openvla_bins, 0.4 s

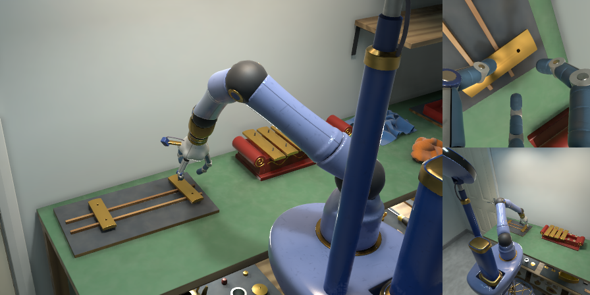R -106 68 1699, -24 63 73, 47 -59 66, 58, tips 0 -37 147, 32 19 146, -32 18 147. Base. Camera 1042, 4 -85 -52

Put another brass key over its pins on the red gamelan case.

120 141 130 128 128 128 104 128 128 128 128 128 128 128 128 128 128 128 128
